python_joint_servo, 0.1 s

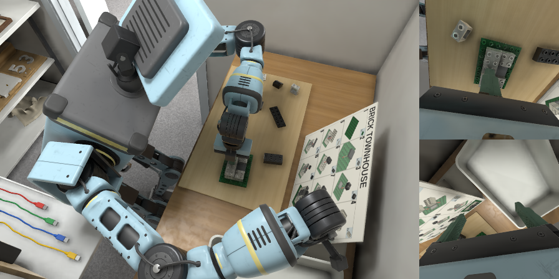R joints 133 34 -83 69 93 -106 67, 620 -268 213, -1 -1 -100, -52 -85 1, 110. L joints 128 14 -98 109 -87 82 3, 414 0 60, 0 0 -100, 100 -2 0, 0. Torso joints 329. Base. Camera 490 -487 986, -16 51 -85, 97 23 -4
right.servo_j([2.315, 0.596, -1.441, 1.200, 1.625, -1.851, 1.173])
right.gripper.move(0.110)
left.servo_j([2.231, 0.248, -1.709, 1.899, -1.515, 1.436, 0.048])
left.gripper.move(0.000)
torso.move(0.329)
base.move(0.000, 0.000, 0.000)

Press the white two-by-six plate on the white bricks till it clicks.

right.servo_j([2.315, 0.594, -1.442, 1.195, 1.624, -1.851, 1.170])
left.servo_j([2.219, 0.246, -1.719, 1.896, -1.530, 1.428, 0.047])
left.gripper.move(0.001)
